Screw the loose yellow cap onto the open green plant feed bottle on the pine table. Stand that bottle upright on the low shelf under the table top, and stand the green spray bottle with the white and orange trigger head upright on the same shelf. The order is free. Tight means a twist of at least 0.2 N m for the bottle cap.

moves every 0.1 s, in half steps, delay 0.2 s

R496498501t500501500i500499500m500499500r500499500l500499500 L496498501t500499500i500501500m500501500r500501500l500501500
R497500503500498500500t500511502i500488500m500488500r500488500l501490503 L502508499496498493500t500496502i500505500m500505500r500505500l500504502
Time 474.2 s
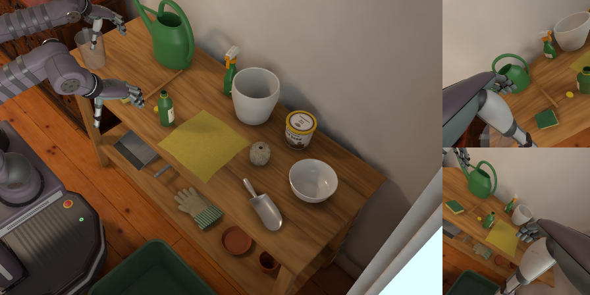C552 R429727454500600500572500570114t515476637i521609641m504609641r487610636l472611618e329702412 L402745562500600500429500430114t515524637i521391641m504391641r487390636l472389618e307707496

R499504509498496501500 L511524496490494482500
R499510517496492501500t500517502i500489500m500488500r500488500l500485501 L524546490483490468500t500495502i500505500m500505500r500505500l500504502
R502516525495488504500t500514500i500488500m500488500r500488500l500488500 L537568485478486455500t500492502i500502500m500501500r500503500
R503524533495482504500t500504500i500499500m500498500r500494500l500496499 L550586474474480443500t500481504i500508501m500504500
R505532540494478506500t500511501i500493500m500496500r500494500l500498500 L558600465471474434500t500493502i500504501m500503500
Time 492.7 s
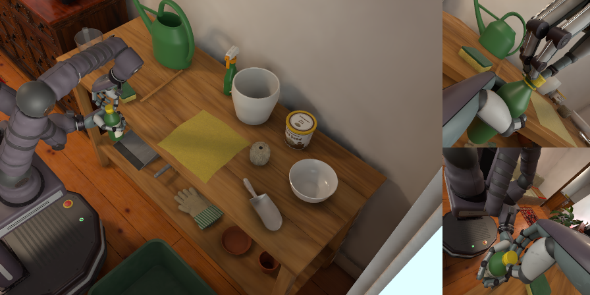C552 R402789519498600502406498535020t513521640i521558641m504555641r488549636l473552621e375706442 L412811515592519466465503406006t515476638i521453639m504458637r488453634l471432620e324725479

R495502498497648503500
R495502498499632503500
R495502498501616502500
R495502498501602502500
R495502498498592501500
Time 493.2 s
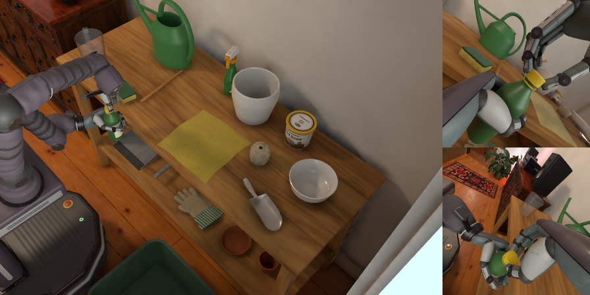C552 R402789519498600501476498597020t513521640i521558641m504555641r488549636l473552621e360702425 L412811515592519466465503406006t515476638i521453639m504458637r488453634l471432620e324725479

R493500498498584501500t505528492
R494500500498578501500 Li499508497r500501500
R492500501500576500500
R492502501500576500500
R492502501500578500500
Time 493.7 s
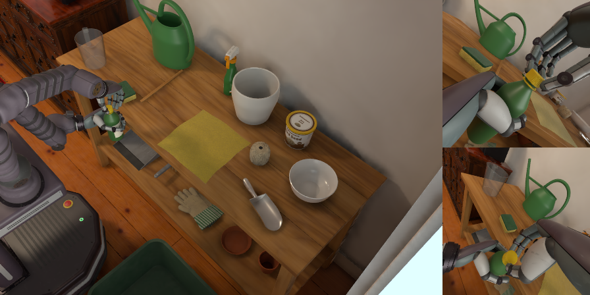C552 R403789518498600501530499595020t514521640i521558641m504555641r488549636l473552621e352701420 L412811515592519466465503406006t515476638i521453639m504458637r488453635l471432620e324725479

R492502501498580501500
R492502501499582503500
R494502502499594503500
R494502502498608501500t505528492i498482492 L500498500
R496502501496622501500
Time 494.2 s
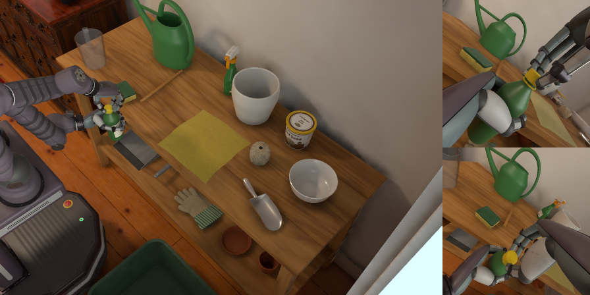C552 R402789518498600502578500563020t514521640i521558641m504555641r488549636l473552621e343699424 L412811515592519466465503406006t515476638i521453639m504458637r488453635l472432620e324725479

R496502501498628501500
R496500501498620501500
R496498501498604501500 Li499506498r500502499l501503499
R496498501498584501500
R494500500496566501500
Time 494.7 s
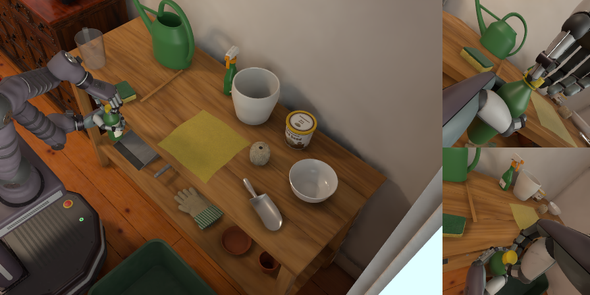C552 R402790518498600502600502495020t515521640i521558641m504555641r488549636l473552621e361701430 L411811516592518466465503406006t516476638i521453639m504458637r488453635l472432620e324725479

R494500500496554501500t508528492e554524547 Li499509497
R494500500496546501500
R494500500498542501500
R494500500498538501500t511528492m500487494
R496502499498528501500
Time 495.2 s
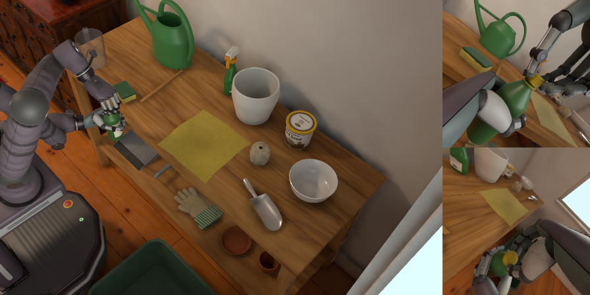C552 R402790518498600501586502449020t510522639i522558640m505556642r488549636l473552621e379708441 L412811516592519466465503407006t516476638i521452639m504458637r488453635l472432620e324725479

R496500499501518502500t513528492
hold
R496500499
Rt514528492
hold
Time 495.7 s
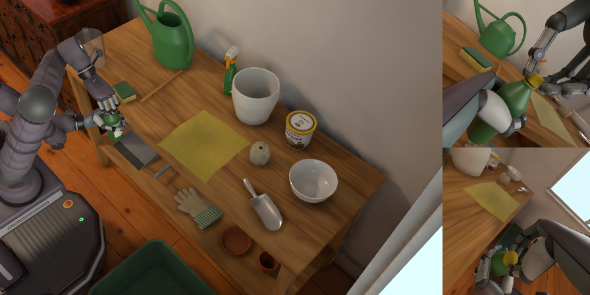C552 R402790518498600501578502437019t510522639i522558640m504555642r488549636l473552621e381709443 L412811516592519465464503407006t516476638i521452639m504458637r488453635l472432620e324725479

Rt514525493i498484494m500488495
Rt506512498i499493498m500495498
R494496500t499500500i500501500m500501500
R496494499t500497500i500502500m501503500r500503500l500503500
R496492501t500495500i500504500m500505500r500505500l500505500
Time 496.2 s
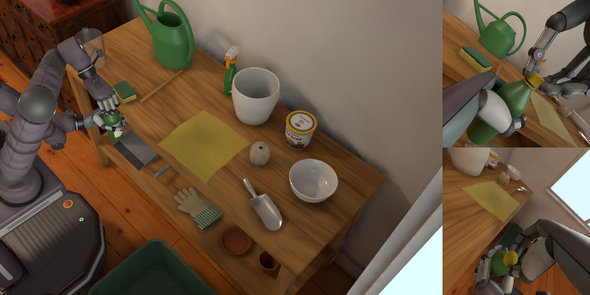C552 R402790518498600502577502437020t510521639i522558641m504555641r488549636l473552621e381709443 L412811516592519465464503407006t516476638i521452639m504458637r488453635l472432620e324725479

R496484501t503488500i499512500m500516499r500521500l500518500
R496474501t503479500i500526499m500526498r500526500l500526501
R504462499503500501500t504472500i498536498m500527499r500539500l500538500 L494500502t501483497r500501500l499502500e500502494
R516454499508498504500t503469499i499536499m500535499r500532501l500539498 L488500502501502502500e498502494
R544454498523496511500t502476497i499524500m500528500r500531499l499529496 L482502502503502503500
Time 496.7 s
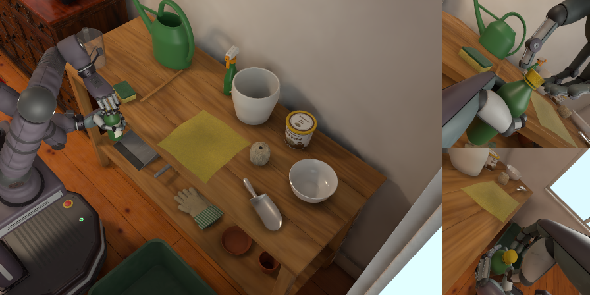C552 R402787519498600502577503436059t512504640i522579641m504578641r488572636l473574622e380708443 L412811515592519466465503406006t517476638i521452639m504458637r488453634l472433619e324725479

R577458497542492517500r500518499 L477504501503504503500
R604468494558486520500r500510499 L477504500503506503500i499508497r500502499
R620474493568482519500m500501500l500502500 L477506500501506504500
R629480494574478513500r500501500 L477506501501506504500
R634482497580476506500l500501500 L475508502499506504500
